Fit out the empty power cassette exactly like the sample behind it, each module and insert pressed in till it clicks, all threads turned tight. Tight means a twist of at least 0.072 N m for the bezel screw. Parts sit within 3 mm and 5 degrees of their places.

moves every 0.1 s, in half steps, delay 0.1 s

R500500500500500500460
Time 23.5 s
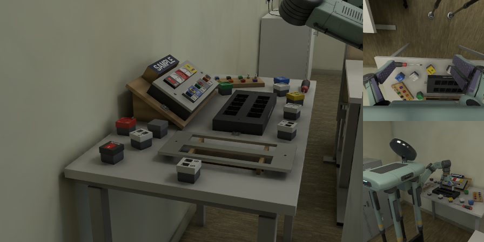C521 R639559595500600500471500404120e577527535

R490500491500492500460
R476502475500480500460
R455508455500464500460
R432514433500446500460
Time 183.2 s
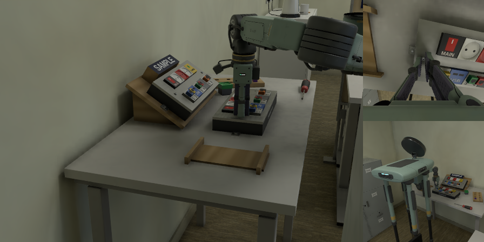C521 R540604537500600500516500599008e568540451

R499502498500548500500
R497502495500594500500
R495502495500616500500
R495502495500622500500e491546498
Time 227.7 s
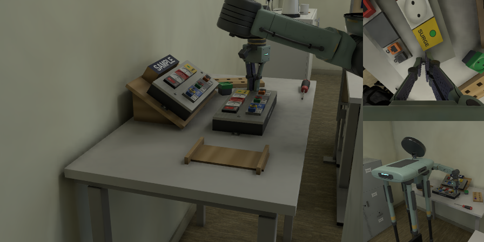C521 R561604603500600500435500576008e534533518

R495502505499618498500
R497502505500622500500e489540505
R498502507500624500500
R500502506500622500500
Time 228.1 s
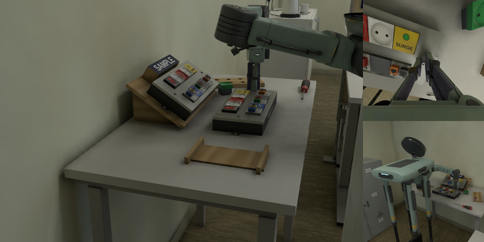C521 R561604605500600500514500599008e532540519

R502502506500622500500
R501502504500624500500
R503502503500622500500
R502502501500622500500
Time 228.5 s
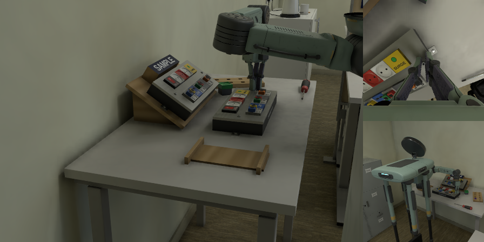C521 R562604606500600500585500552008e531545521

R504502501500624500500e495532505
R504502499500624500500
R503502497500624500500
R503504497500622500500
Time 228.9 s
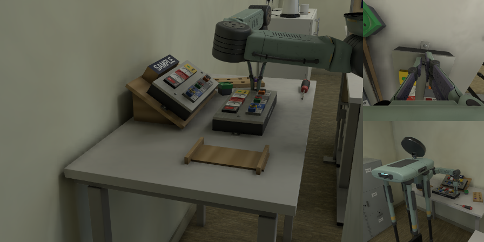C521 R563604606500600500594500467008e530551522

R503504495500624500500
R501502496500622500500
R500502494500624500500
R498504494500624500500e498526499
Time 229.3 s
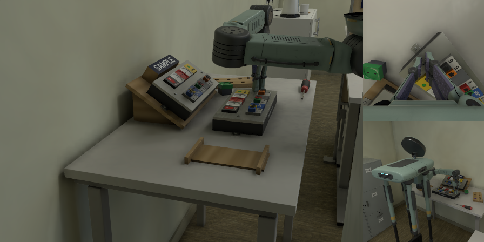C521 R564604605500600500534500406008e530554522

R498502492500622500500e500502492
R497502495500610500500e502482491
R497502497498568501500
hold
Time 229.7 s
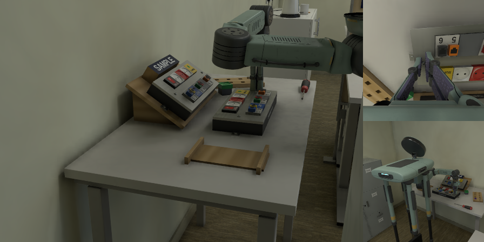C521 R564604604500600500455501411008e529555521

hold
hold
R498502501500500500510
R498502501500500500509
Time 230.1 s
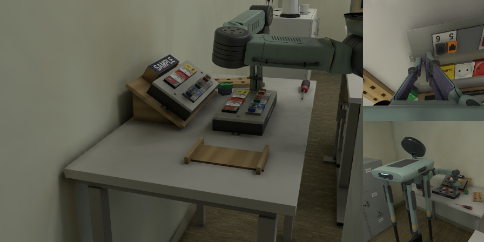C521 R564604604500600500451500413008e530554521

hold
R500502500
R500502500500476500500
R501500504500430500500
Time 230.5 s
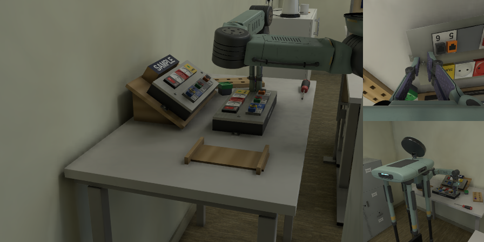C521 R564604604500600500452500412017e530554521

R502500506500394500500
R502498506500382500500
R498498507500378500500
R498500507500378500500
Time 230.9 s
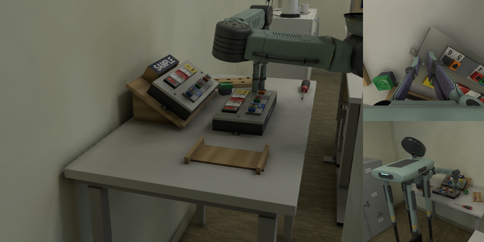C521 R564604605500600500525500403017e530550521

R497500505500378500500
R495500503500376500500e504478499
R492500502500380500500
R492500502500380500500
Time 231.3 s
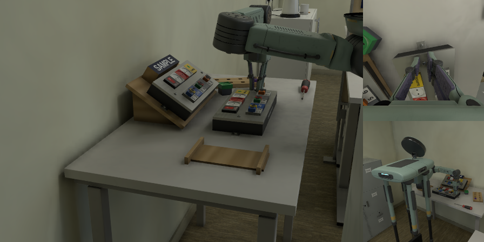C521 R563604606500600500591500459017e531545522

R494500502501380502500
R494500500501380502500
R495500497500378500500e506474492
R495500495502378499500
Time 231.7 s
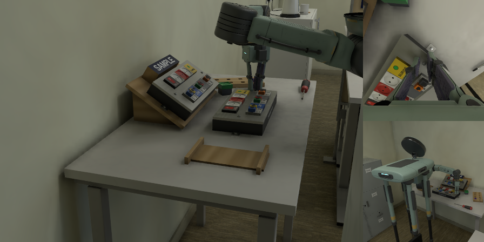C521 R561604606500600500589501545017e532538521

R495500495500378500500
R496500493500380500500
R498500494500380500500e500498492
R500502492500380500500e498508492
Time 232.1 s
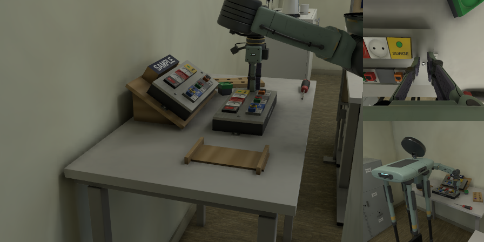C521 R560604605500600500522500598017e534532519

R500504494500380500500e503490495
R502504493500384500500
R503504495500408500500
R501504498500456500500
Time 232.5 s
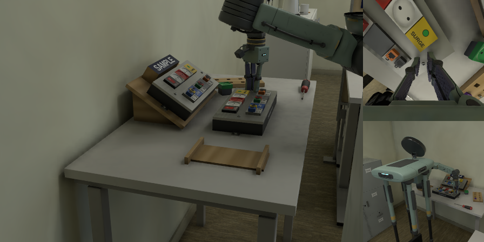C521 R561604603500600500441500581017e535530518

hold
R501504502
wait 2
R501500502
R501500502500502500492
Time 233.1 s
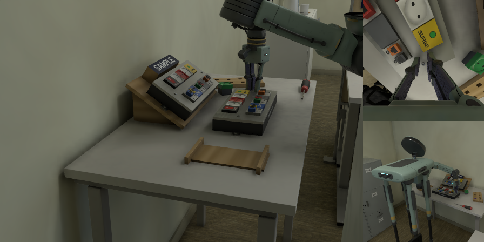C521 R561604603500600500432500573017e536527518

R501500502500502500483
hold
R500498500
hold
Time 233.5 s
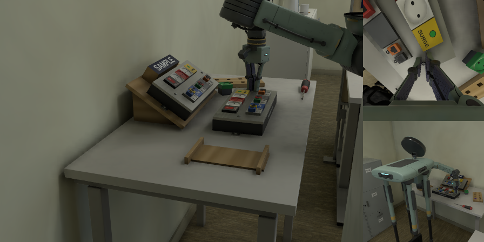C521 R561605603500600500433500574009e536528518

hold
R499498502500524500500
R497498505500570500500
R497498505500604500500
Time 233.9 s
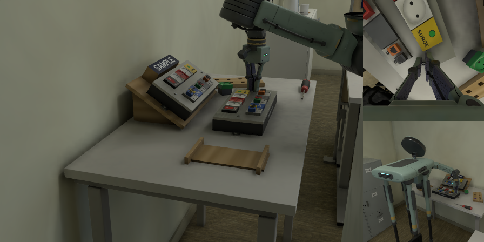C521 R561605603500600500438500578008e535528518

R498498507500618500500e486542504
R500498506500620500500
R500498506500624500500
R502498506500624500500
